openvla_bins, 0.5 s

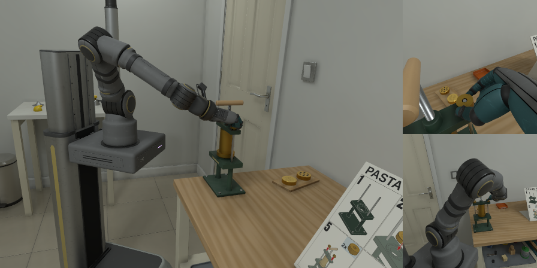R 109 -28 950, 34 39 85, 88 18 -43, 10, tips 13 24 104, 13 56 105, 6 37 58. Base. Camera 503, 5 -95 -30

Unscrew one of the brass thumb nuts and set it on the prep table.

129 128 127 131 74 110 0 128 128 128 128 128 128 128 128 126 128 128 128
